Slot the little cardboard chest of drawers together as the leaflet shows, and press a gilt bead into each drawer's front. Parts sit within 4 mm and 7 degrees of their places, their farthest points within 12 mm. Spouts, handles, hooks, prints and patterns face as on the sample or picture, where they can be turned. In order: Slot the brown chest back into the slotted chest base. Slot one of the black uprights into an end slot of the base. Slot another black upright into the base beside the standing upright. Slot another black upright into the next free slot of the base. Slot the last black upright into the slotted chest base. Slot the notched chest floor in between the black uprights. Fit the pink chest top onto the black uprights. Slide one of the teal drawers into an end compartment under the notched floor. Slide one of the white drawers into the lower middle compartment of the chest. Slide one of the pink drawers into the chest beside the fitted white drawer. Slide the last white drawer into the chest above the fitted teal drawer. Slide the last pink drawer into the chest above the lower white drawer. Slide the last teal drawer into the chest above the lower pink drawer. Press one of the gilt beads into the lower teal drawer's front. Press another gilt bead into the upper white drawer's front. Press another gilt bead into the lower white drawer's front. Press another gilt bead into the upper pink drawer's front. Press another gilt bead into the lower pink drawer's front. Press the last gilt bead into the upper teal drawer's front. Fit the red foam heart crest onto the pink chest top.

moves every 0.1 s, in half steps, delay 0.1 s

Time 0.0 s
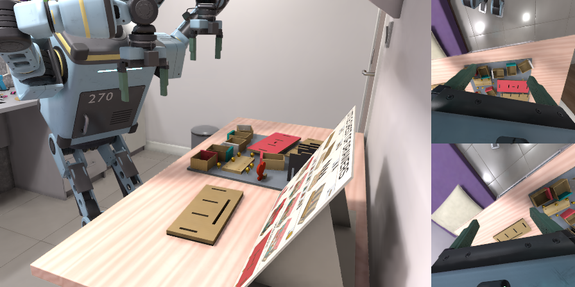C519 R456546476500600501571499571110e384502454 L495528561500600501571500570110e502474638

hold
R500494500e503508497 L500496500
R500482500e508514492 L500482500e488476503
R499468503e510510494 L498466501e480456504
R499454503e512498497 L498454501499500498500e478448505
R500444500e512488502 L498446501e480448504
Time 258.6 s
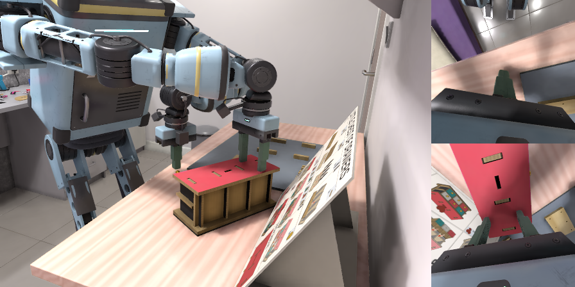C519 R527579443500600501441499581057e450519443 L475600486499600500582501558000e534539537

L503484497493500494500
L500480500488500492500
L500484500486500491500
L500492500486500491500
L501498502491500493500
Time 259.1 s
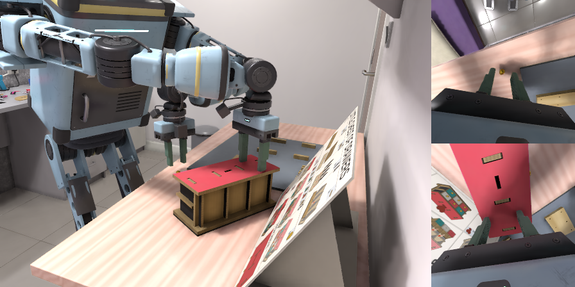C519 R527579443500600501441499581057e450519443 L476596486505599491582501558034e534537537

hold
hold
hold
L501506497500510500491
L502514495500520500500
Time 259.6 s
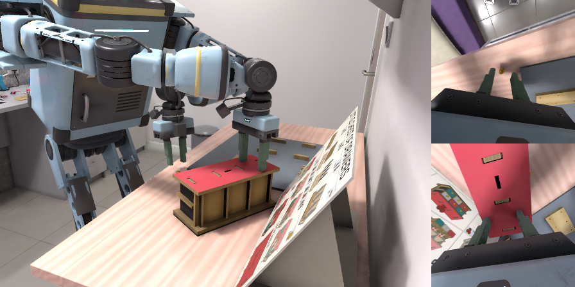C519 R527579443500600501441499581057e450519443 L476596486507599488582501557034e534538538

L506520493497526499500e505492502
L506520493497526499500
L505518496500522500500
L503516497500514500500
L501514497
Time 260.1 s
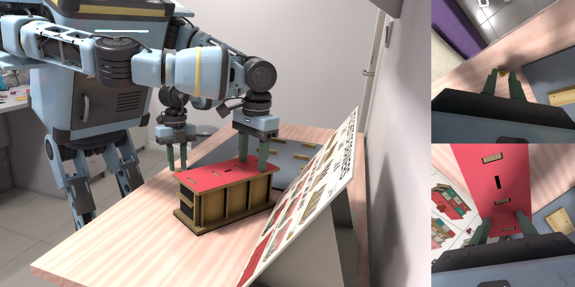C519 R527579443500600501441499581057e450519443 L477601485505599486592501538025e535536538

L500514500500502500500
L500512500
L500512500
L500508500
hold
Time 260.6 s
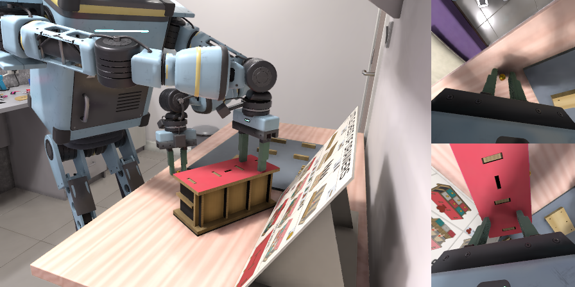C519 R527579443500600501441499581057e450519443 L477604484505599485593501537025e535538539

hold
L500502500
L500500500500498500475
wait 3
L501498497
L505488496
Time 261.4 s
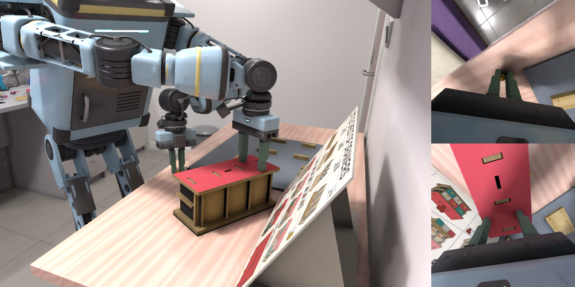C519 R527579443500600501441499581057e450519443 L476604484505599485593501538012e535538539

L506478493
L508476493
L506478493
L506486498
hold
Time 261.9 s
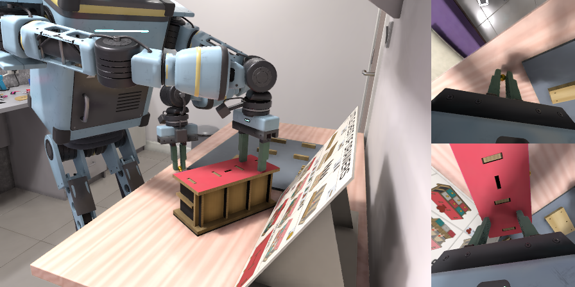C519 R527579443500600501441499581057e450519443 L478599483505599485593501538012e536536538

L502500499
hold
L503500497
L514496492496498500500
L530488484492494497500
L552480473487488494500e516478518
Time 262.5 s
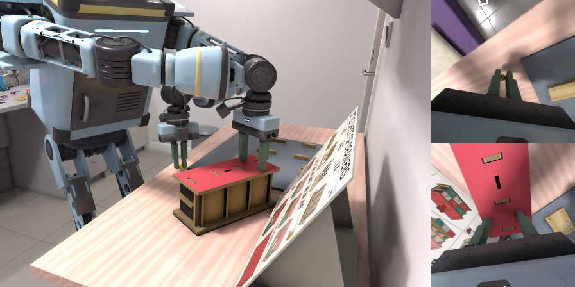C519 R527579443500600501441499581057e450519443 L479598482506599484592501538012e536535539

L567474463482484492500e518474523
L580470458480482488500e517476526
L584470456480482488500e514478525
L579472456480484488500e512482519
L572476459483486490500e508486514
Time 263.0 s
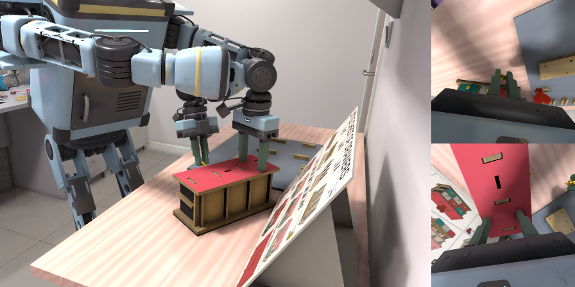C519 R527579443500600501441499581057e450519443 L497591473517594471586500551012e540529545

L554484468488490492500
L534492476494494496500
L515498488
L505500496
L502500499499500498500
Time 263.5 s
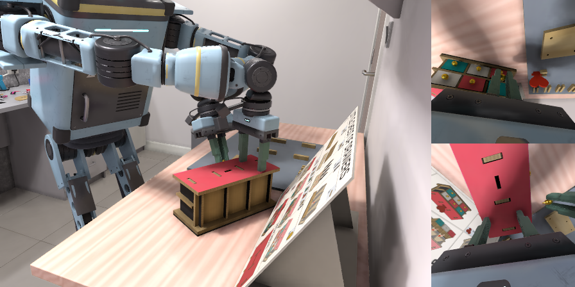C519 R527579443500600501441499581057e450518443 L509588465524590464582501557012e541527546

hold
hold
R500506496503500503500 L505502491498500501500
R502506493507502506500 L510502483
R500506496507502506500 L515500479497498499500
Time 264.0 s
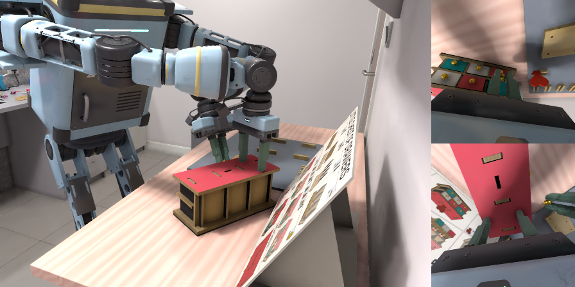C519 R527579443500600502441498581057e451518444 L510588464525590464582500558012e541527546

L515500479
L513502480497498499500
L512502482497498499500
L507500491
L503500497499500498500
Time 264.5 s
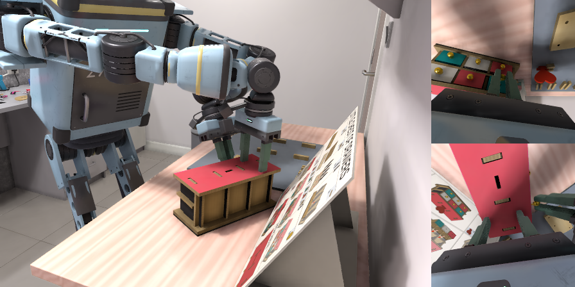C519 R527579442498600504442495581057e452517447 L513588459527589462581501559012e540527544

hold
R497508499503500501500
hold
R499508498497500499500
R497510499494500496500
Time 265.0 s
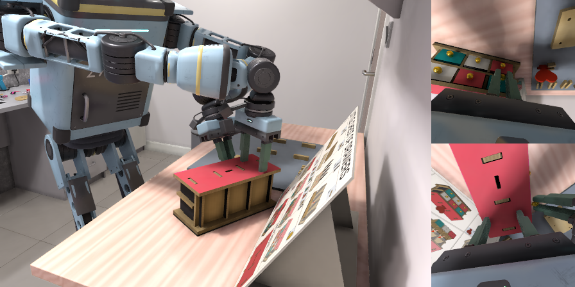C519 R527579442498600504442495581057e452517447 L514588459527588462581500559012e540527544

R499512496491500495500
R499512496491500495500
R500512496494500496500
hold
hold
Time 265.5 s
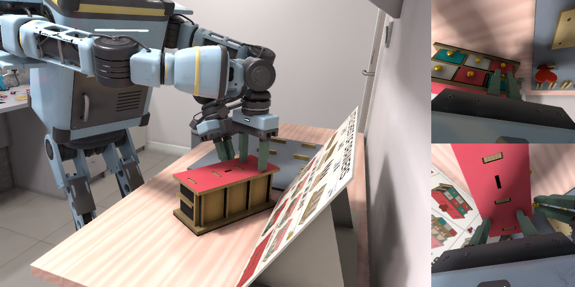C519 R527579443502600499442502581057e450519442 L514588459527588462581500559012e540527544

L507500495
L510500492
L508500488
L508500488
L508500488
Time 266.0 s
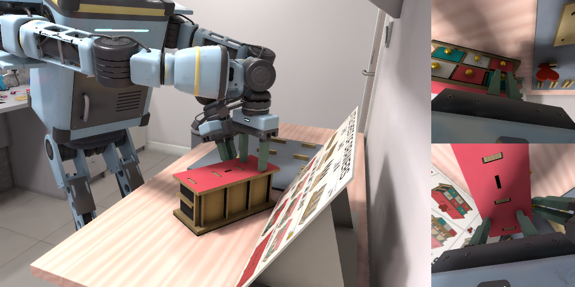C519 R527579443502600499442502581057e450519442 L515588457527588462581500559012e540527544

L507500491
Le502492495
hold
hold
hold
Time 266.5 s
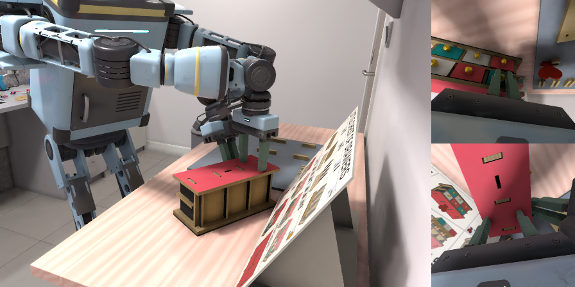C519 R527579443502600499442502581057e450519441 L516588456527588462581500559012e540526542

R500516496 L502502495
R499518496 L505502491
R497522499498500501500 L507502491
R497524499 L508500493
R497524499500500500500
hold
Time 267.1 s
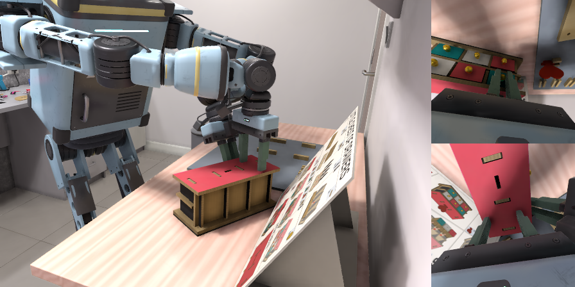C519 R527579443501600500442501581056e450519442 L516588455527589462581500559012e540526542

L508500493
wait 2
R499518498 L505500496
R499514498 L504500499500500500510
R499512498
hold
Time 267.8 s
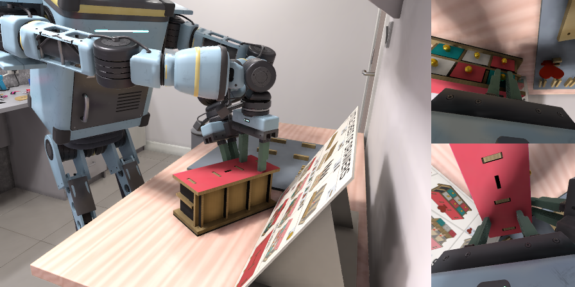C519 R527579443501600500442500581057e450519442 L516588455527589462581500559020e540526542

hold
L500500500497500499500
L498500501491500493500
R499512498497502499500 L499500503482500486500
L499500503476500482500
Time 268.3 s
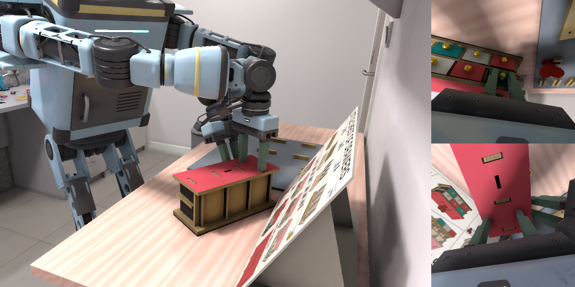C519 R527579443501600500442501581057e449519441 L517587455529587460581500559022e540527543

R499512498497500499500 L499498503470502479500
L497498503470502479500
L497496503470502479500e495524519
L497494503470500478500
L497496503470500479500
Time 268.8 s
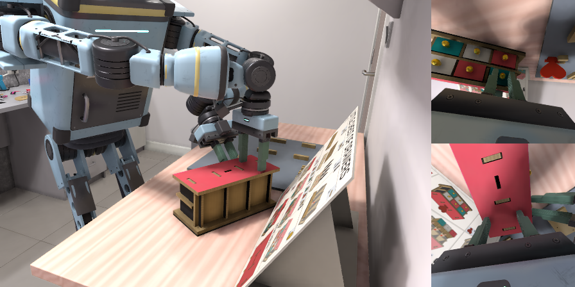C519 R527579443502600500442501581057e449519441 L516586456542567439582501558022e540533549

L495498504474502482500
L497496503479502485500
L498496501487500490500
hold
hold
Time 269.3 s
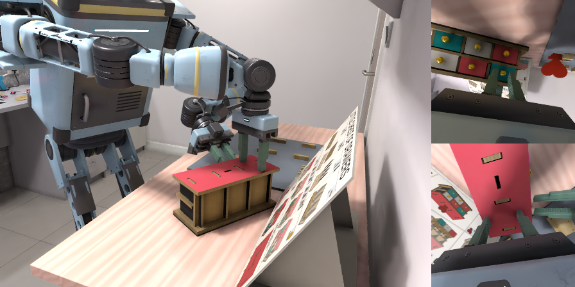C519 R527579443501600500442501581057e449519441 L515585457550546427582501557022e538540553

L502502499500500500485
hold
hold
hold
hold
R499516498 L504500494e503492492
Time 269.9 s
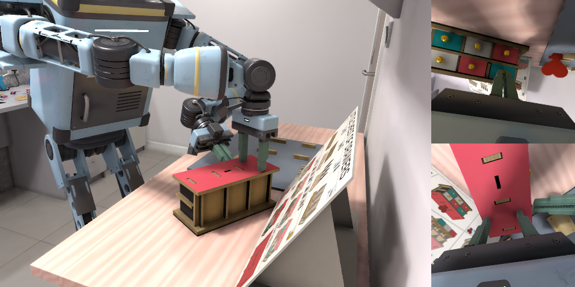C519 R527579443501600500442501581057e449519441 L515585457551545427582501557004e538540553

R500520500 L508500488
R498524501500500500500 L511500485
R495528504501500502500 L511502485
R495532509501500504500 L518502480
R492534512503500503500 L522502474
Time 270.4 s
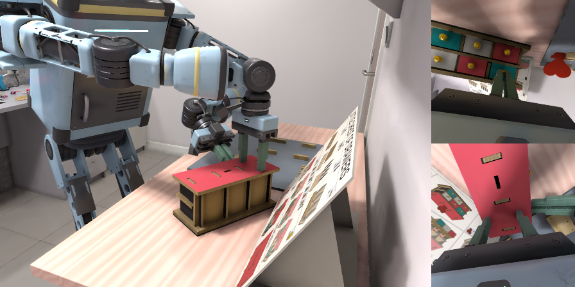C519 R526579443501600500442500581055e450519442 L516585456550546427582501557005e538539551

R491538514506500504500 L526500468
R490542517 L527502466
L529502465
R489542517507500506500
L529500465497500497500
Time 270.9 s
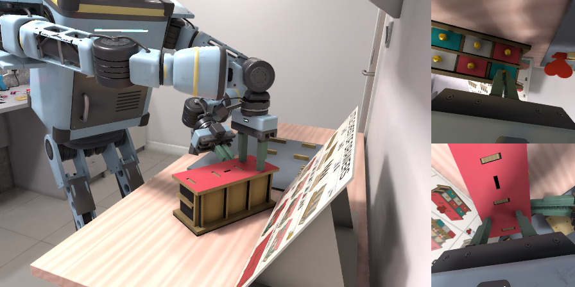C519 R526579443501600500442500582053e450519442 L516585455550547428582501557005e538539551

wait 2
L528502467
hold
R491544514 L529502465
R491546516 L532502462
hold
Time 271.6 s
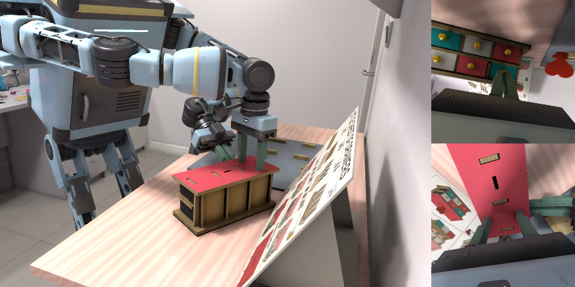C519 R526579443501600501442500582056e450519442 L516585455550548428582501557005e538539550

R491544516
R492540514506500504500 L527502470
R495534510503500503500 L522502479e500496494
R498532505501500502500 L518502484
R501528502500500500500 L512502491
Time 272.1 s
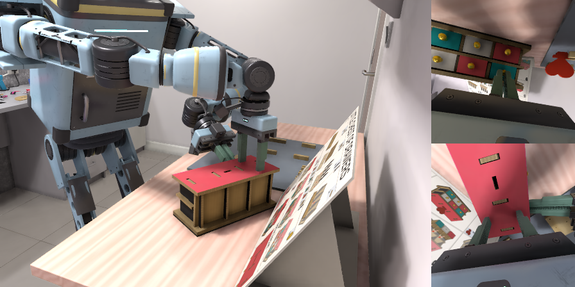C519 R526579443501600501442500582056e449519441 L516585455550548428582501557005e538539550

R504520499497500499500 L506502498
R505514496 L500502504497500499515
R505512496497500497500 L500502504
L500504504
hold
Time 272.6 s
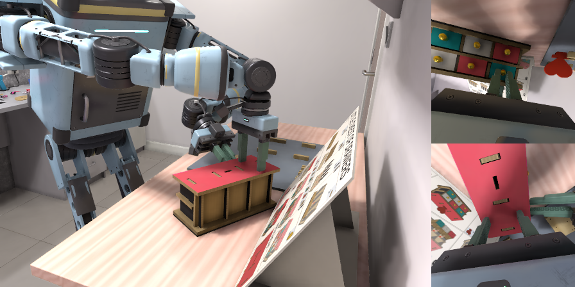C519 R526579443501600500442500582058e449519441 L516585455551546427582501557019e538540551

hold
L500502500
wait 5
L502504499
hold
hold
hold
